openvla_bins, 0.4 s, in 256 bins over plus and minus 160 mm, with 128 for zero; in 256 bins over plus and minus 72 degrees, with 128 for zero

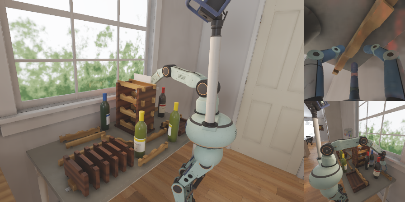R -17 73 1782, 8 89 45, -76 -24 60, 47, tips 0 -32 146, 27 16 146, -27 16 147. Base. Camera 663, 7 -95 -30

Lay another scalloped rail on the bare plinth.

127 145 133 128 128 128 59 128 132 127 123 125 126 134 125 126 128 128 128
